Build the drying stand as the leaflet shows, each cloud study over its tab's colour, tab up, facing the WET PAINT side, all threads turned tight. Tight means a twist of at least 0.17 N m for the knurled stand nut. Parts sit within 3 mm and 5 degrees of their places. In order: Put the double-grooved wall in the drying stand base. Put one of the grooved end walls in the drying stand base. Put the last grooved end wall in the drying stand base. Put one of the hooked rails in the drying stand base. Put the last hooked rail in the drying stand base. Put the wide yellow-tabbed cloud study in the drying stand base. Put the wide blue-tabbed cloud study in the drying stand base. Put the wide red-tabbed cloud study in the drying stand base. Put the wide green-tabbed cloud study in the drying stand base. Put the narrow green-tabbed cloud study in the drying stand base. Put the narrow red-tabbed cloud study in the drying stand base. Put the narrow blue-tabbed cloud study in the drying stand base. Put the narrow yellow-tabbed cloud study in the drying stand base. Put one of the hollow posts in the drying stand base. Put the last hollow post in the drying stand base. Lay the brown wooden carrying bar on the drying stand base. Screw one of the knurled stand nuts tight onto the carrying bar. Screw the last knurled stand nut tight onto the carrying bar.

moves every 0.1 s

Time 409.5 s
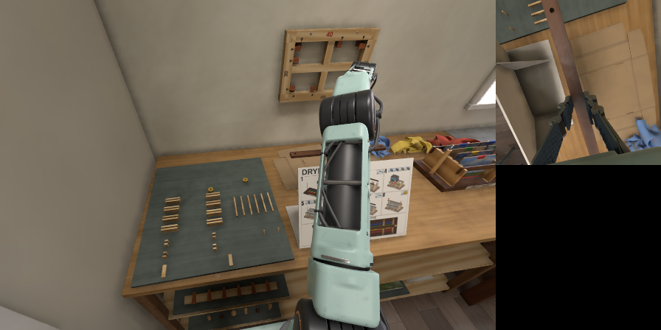C542 R585626416500600500485500599025e545550338

B500469500
B500468500
B500467500
B500466500
B500465500
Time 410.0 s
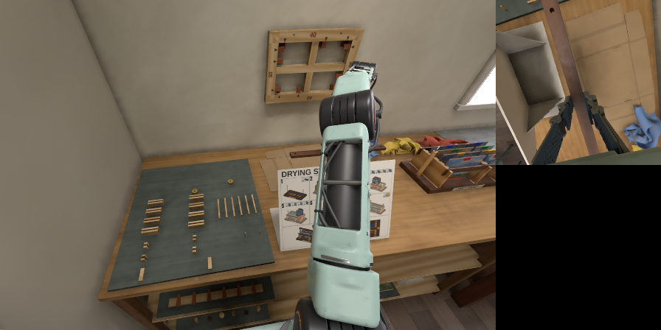C542 R585626416500600500485500599025e543550338

B500464500
B500462500
B500462500
B500461500
B500460500
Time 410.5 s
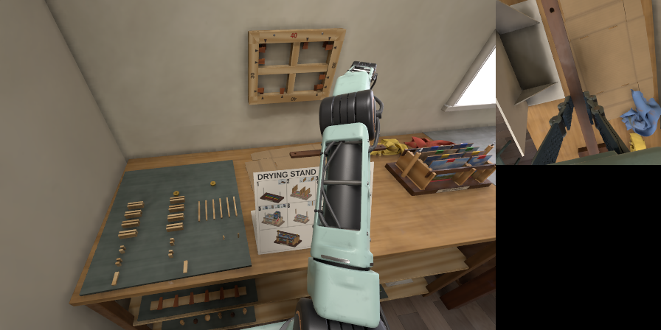C542 R585626416500600500485500599025e545550338

B500460500
B501460500
B501460500
B500460500
B500460500
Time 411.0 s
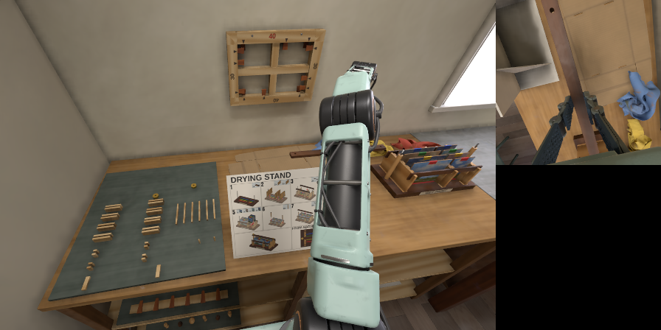C542 R585626416500600500485500599025e545550338

B500459500
B500459500
B500458500
B500458500
B500459500
